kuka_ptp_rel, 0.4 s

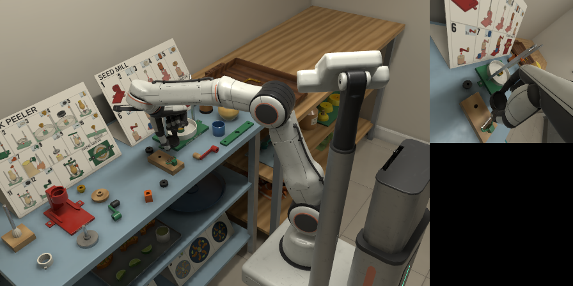R joints -15 16 88 -67 96 56, 624 17 84, -14 -6 -99, 42 -91 -1, 33, tips 21 30 177, 21 104 178, 9 64 89, -14 60 80, -31 59 73. Torso joints 334. Base. Camera -325 853 985, 53 -60 -59, -77 -64 -4

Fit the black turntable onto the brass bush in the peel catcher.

PTP_REL {A1 5.93, A2 -10.68, A3 11.78, A4 6.89, A5 -18.37, A6 -10.21}
GRIP(17.4)
